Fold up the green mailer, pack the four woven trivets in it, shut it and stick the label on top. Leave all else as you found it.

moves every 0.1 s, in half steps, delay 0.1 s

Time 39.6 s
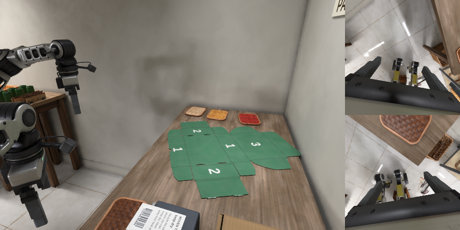C522 R422588332500600500547500411110e420545261 L405562423500600500547500412110e337519443

hold
R500496500 L500496500
R500486500e500486500 L500486500e500486500
R500470500e500470500 L500470500e500468500
R500458500e500458500 L500458500e500458500
R500450500e499454502 L500448500e501456498
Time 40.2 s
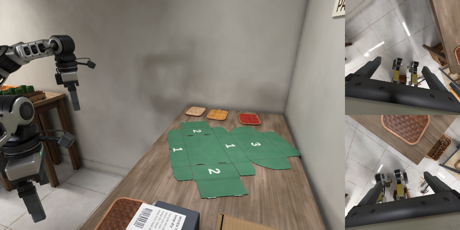C522 R422582332500600500547500411110e420540261 L405556423500600500547500412110e337513443

R500450500e499454502 L500450500e501456498
R500452500e500456500 L500452500e500456497
R500460500e500460500 L500460500e500458500
R500460500e500460500 L500460500e500458500
R500460500e500460500 L500462500e500460500
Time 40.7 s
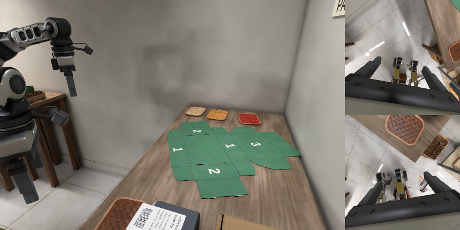C522 R422570332500600500547500412110e420530261 L405545423500600500547500411110e337504443

R500460500e500460500 L500462500e500462500
R500462500e500462500 L500462500e500462500
R500462500e500462500 L500462500e500462500
R500464500e500462500 L500462500e500462500
R500468500e501464498 L500468500e500464503
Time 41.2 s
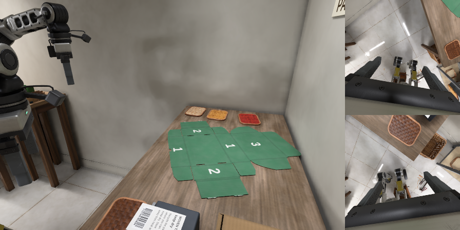C522 R422559332500600500547500411110e420517261 L405533423500600500547500412110e337491443

R500480500e501470498 L500480500e499468504
hold
hold
hold
hold
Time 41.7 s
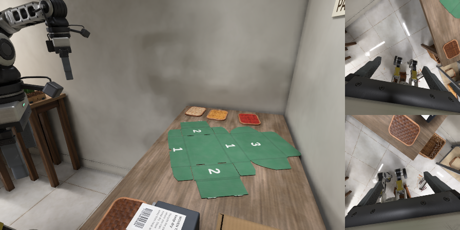C522 R422556332500600500547500411110e420514261 L405531423500600500547500412110e337487444

hold
R492492519518528519500 L522502476476476491500
R484486539538556538500 L542504454453452482500
R487474554545566549500 L554498446441442481500
R491462562545564549500 L556484443438442484500
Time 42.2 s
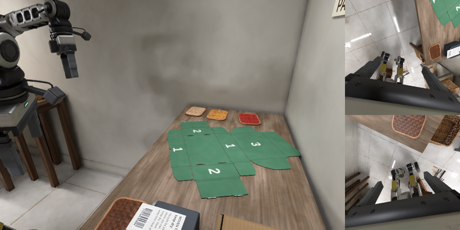C522 R420554337484597520520523405110e419516258 L411531417510597479564477427110e337490446

R502448568544564551500 L559472445435440489500e494522521
R515438568543564552500 L562460452431440493500e493520518
R527426565543564555500 L563450460430442498500e496520517
R539420560541562558500 L562444470428442501500e496522517
R553414553541560561500 L562438480425442507500
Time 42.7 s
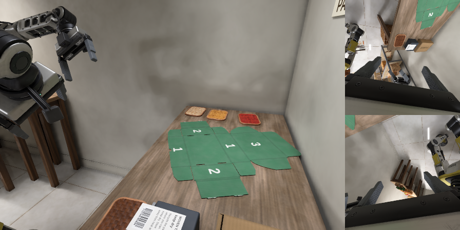C522 R423538355470566569448549430110e417522253 L427521404540569440585447495110e336496451

R565412547541560561500e493506489 L560436492423444510500
R578412537540558563500e495500493 L560434505422446511500
R587414529540556565500 L557436518419448515500
R596420518540554568500 L557438531418450519500
R605426507540552568500 L556444542417452521500
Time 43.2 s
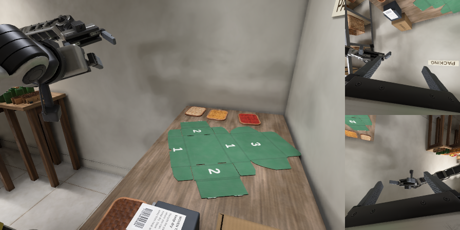C522 R443515366490521597402516486110e416523251 L443504405569527433572482567110e335501455

R609436498542550569500 L552454550414454521500
R613448490542548572500 L549464560413456522500
R616462483542546572500 L546476568413458522500
R614474476542544572500 L543486571412460524500
R611490471541542574500 L538502574410460526500
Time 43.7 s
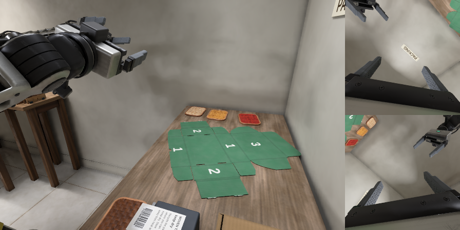C522 R474501364531490594417450523110e417523253 L457494420590498457536556575110e336504456

R607504468541542574500 L534516576410460526500
R602522469541542574500 L528530574412462524500
R595538468541540574500 L522544572412462524500e508506499
R583554469538540574500e504458534 L516560567412460527500e510508500
R571566472536540573500e506460538 L508574557413460528500e511508499
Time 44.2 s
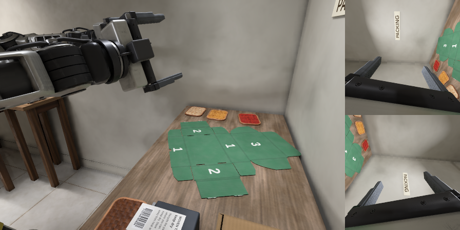C522 R501505355570494571479403513110e418512259 L464502440600500495500599511110e338505455

R556578475535540572500e510474539 L500584548416460528500e512510497
R541588481534540573500e518496535 L493592541416458528500e515514497
R526600487532540575500e523518532 L486602527419456530500e515512497
R509606495528540574500e524518534 L477606515423454533500e515512497
R491608498524540573500e520508539 L466610504427454534500e515514497
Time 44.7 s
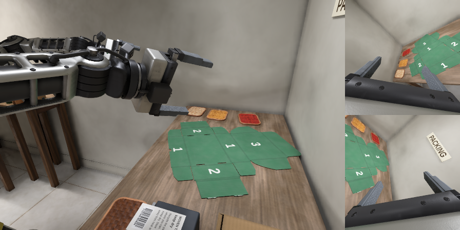C522 R513532350583536542549417474110e423509270 L462529451589539523488570429110e342508455

R473606504522540572500e516502541 L457610493428452535500e515512497
R455606508518542571500e515502542 L447608480433452539500e517512495
R441602509512542571500e515504545 L440604470439452541500e518512494
R426594512508540570500e514506547 L429600461444450545500e518512494
R415586514502540568500e514508547 L421590452447450547500e516512493
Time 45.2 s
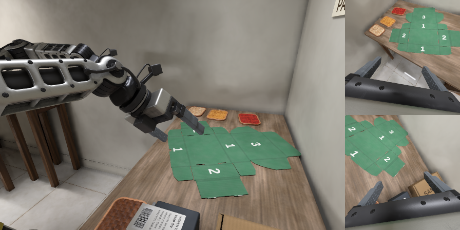C522 R502557351561576524572460443110e426510279 L449555447561576522510520403110e346511454

R402574514496538566500e512508548 L411578444454450551500e517510491
R392564513492536568500e510508549 L407568441460452553500e519510492
R385548513486534566500e508508550 L401554438466454555500e517508491
R389536511484530559500e507508546 L404540441472460554500e517508491
R429518505488518537500 L439520464484476536500
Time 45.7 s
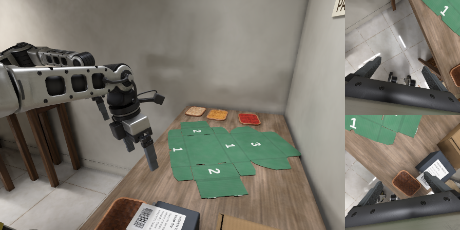C522 R474574355511599504561497421110e429512291 L424574431511599504550498414110e350514452

R476506501 L479506488
R498500499
L502500501500500500500
hold
B505500506
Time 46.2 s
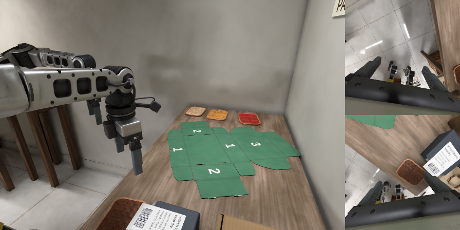C522 R468575355500600500557500417110e429513295 L419575428500600500556500417110e351515452

B513500516
B523501527
R502502504 L500502503 B532501537
B541502548
L500500503 B548502557
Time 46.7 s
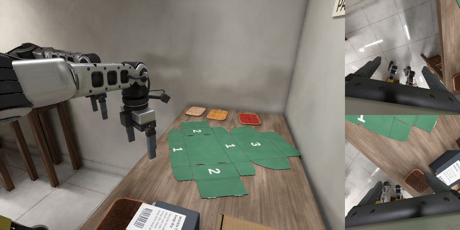C522 R476575374500600501564500423110e440513307 L420575442500600500564500423110e350515458

R500502503 B554503564
R500502503 B559504570
R500500503 B563504575
L499502502 B565505578
R499500502 B566505580
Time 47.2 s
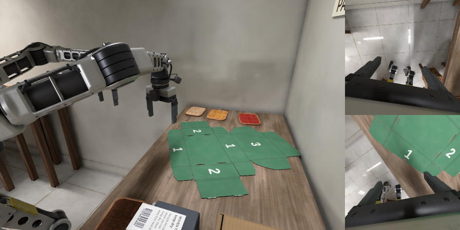C522 R488575431500600501581500442110e469513354 L416575482500600500581500442110e345515478

B567505579
B565505577
L500500500 B562504574
B558504570
R498498499500500500500 B552503563
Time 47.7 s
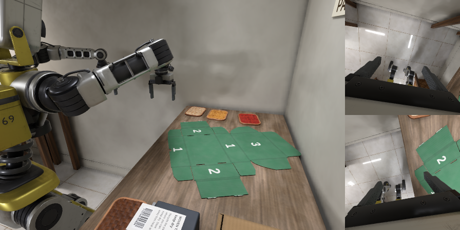C522 R483575495500600500595500468110e487513417 L400575524500600500594500467110e333515500

B546503554
R500498497 B538502545
L501498498 B530501536
R503500497 B521500526
B511500514
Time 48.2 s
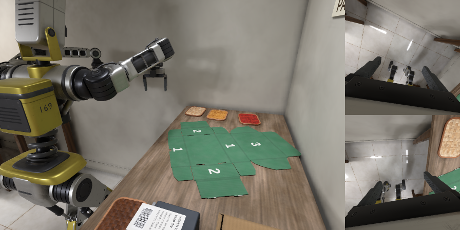C522 R470575534500600500599500486110e488513464 L384575547500600500599500485110e320515513

R503500497 L503500497 B504500503
L503498497 B501500493
B503500486
B506500478
R502500501 B509500471
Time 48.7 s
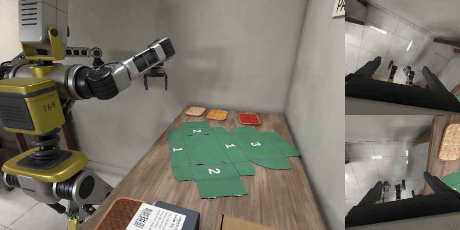C522 R473575534500600500599500484110e489513464 L387575548500600500599500483110e322515515

R503500500 L502500501 B511499464
B513499457
R501500498 B514499450
B516499444
R501500498500502500500 L501500498 B517499438
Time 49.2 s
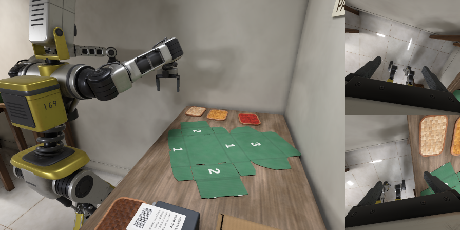C522 R493575524500600500595500468110e497513454 L410575552500600500595500468110e339515528

B519499433
B520499429
B521499425
B522499421
L502500501500502500500 B523498419
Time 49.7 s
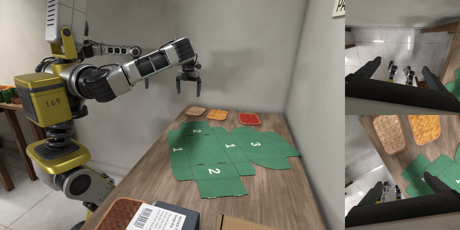C522 R524575498500600500581500441110e508513427 L453575549500600500581500442110e381515548

B523498418
L501500498 B523498416
B523498415
B524498416
B523498417
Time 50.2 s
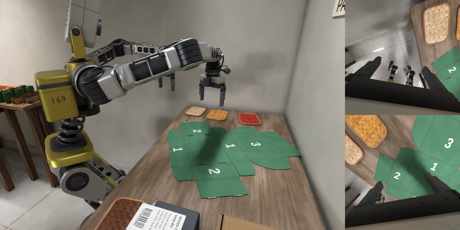C522 R546575465500600500561500421110e511513405 L492575534500600500561500421110e418515553

B523498419
B522499422
B521499425
B520499428
B519499432
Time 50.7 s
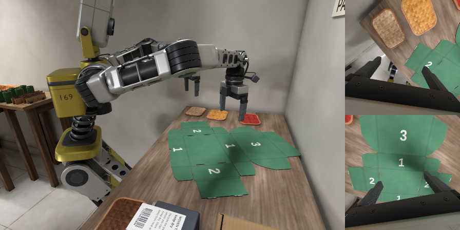C522 R557575426500600500536500407110e506513378 L526575508500600500535500406110e462515548

B517499438
L499500502 B516499444
L499500502 B514499449
B512499455
B510500463
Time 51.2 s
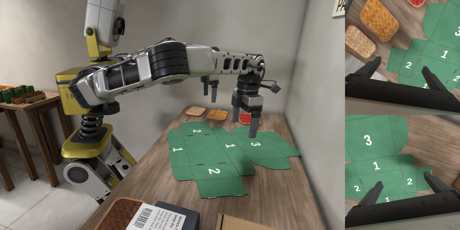C522 R558575396500600500514500401110e498513360 L546575483500600500514500401110e492515535

R499498502 L499500502 B509500471
L500500503500498500500 B507500478
R500500503 B504500485
R500500503 L499500502 B502500492
hold
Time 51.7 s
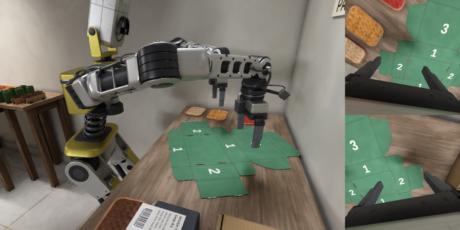C522 R557575384500600500505500400110e492513352 L552575472500600500506500400110e506515527

hold
hold
hold
R502538504503498500460 L499538504497500500460
R502574510504498501460 L498574509494498501460
R504592511506498502460 L497592510494498501460
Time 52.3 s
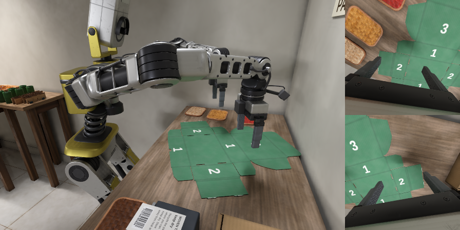C522 R557578385500600501506501400092e493514352 L552578472500600499506499400101e506516528

R506588512506498499480e515540504 L498590509493498499478e500540516
R504590511506498499500e512540507 L495590509493498499500e502538514
R504584511506498499500e512542507 L498582509494498498500
R502552507 L498550506
R500516503 L499516502
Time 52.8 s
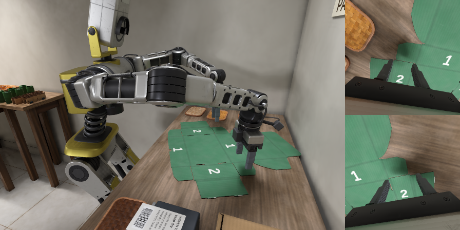C522 R558604388499600506508506401050e497527353 L551604475501600493508493401049e507529532

L500500500500500500500
L500500500
hold
hold
hold
R501516498502500501500 L500516500
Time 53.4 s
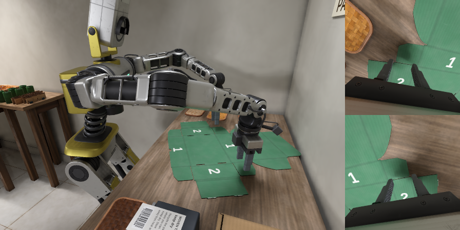C522 R558604388500600506508506401050e497527353 L551604475501600493508493401049e507529532

R504532498 L501530498
R503538500500498500500 L501538498
R503534500 L501534498
R501528498 L500528500
R501522498 L501520498
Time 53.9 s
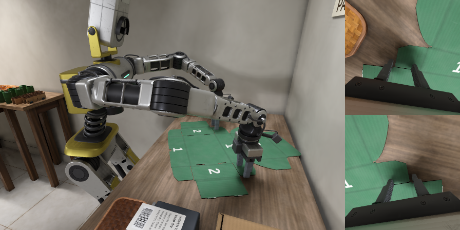C522 R559612388499600507509507401050e498532354 L551612475501600493508493401049e507533531

R500510500 L500512500
hold
R500510500502500501500
hold
hold
R499506507 L501504493
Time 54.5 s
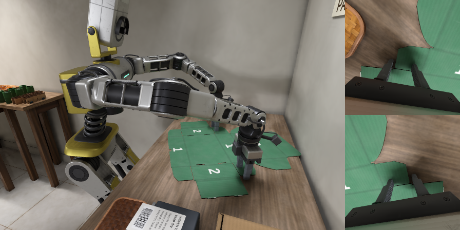C522 R559613387500600507509507401050e498533355 L551613475501600494508494401049e508534530

R498502512 L502500488
R497500516 L503498484
R499500517 L501498486
R500496510 L501494493
R499488507 L499486494
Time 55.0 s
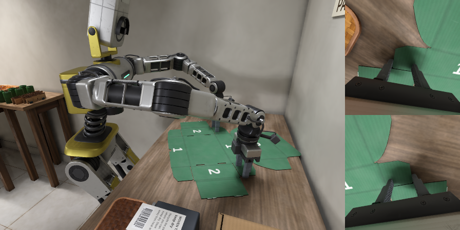C522 R559613389499600506509506401051e499533356 L551613473501600494508494401050e508534528

R499480507e497480500 L501478493
R500472510e498482499 L499472492497500500500e497482500
R499468514504500501500e497484497 L500468490
R498472512507500501500 L502470488494500501500
R498496499508500499500 L500496500490500500500
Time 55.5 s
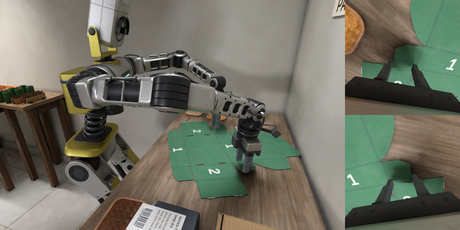C522 R559607390499600508508508401051e498530355 L552607472500600493508493401050e508531529

R501524486510500500500 L499524514488500498500
R501534486 L499534514
R501530496 L501528506
R501516506 L499518494
R500502510 L500504490
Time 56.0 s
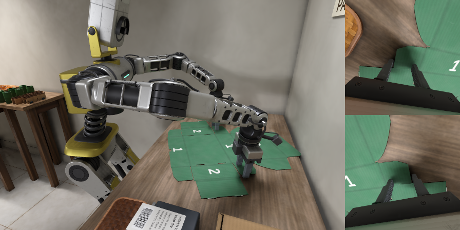C522 R559612389499599513508513401050e498533353 L551612473501599488508488401049e507534532

R498486512 L500484490
R498470512 L500468490
R497462516 L500460484
R498460522 L501460480
R497460526504498501500e501476506 L501460473496500499500
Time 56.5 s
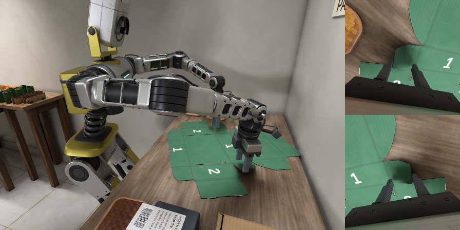C522 R558606391499599512508512401051e497531354 L552606471501599488509488401050e507532531

R498462532509498502500 L502462468493500499500e502484491
R497466539512500502500 L503466461490500500500e502488491
R497470542512500502500 L505470458487500500500e502492491
R496478543513500500500 L504480457487500500500e503500490
R495488545513500500494 L504486457488500498494e504504488
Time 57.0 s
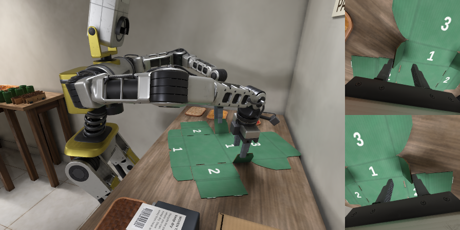C522 R558597401498598521508521403050e498526355 L552597461501598480509480402050e508529528

R495496545513500500500 L502496456487500497500e506506487
R496504543513500503494 L504504457486500499494e506512487
R497512542514500501500 L504512460486500499500e507516485
R497516539514500501494 L504516460486500499493
R498522534514500501500 L503522464486500499500
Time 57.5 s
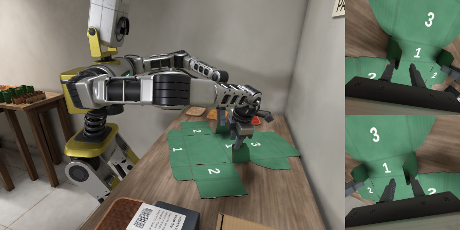C522 R557598412498595531508531405033e499528357 L553598450503595469508469405032e510531525

R498528532514500501500 L502526468486500499500
R497532529514500501500 L503534474486500499500
R497536523512500502500 L502536478488500498500
R499536517 L503536484493500499500
R499528507500500500518 L499528492500500500518
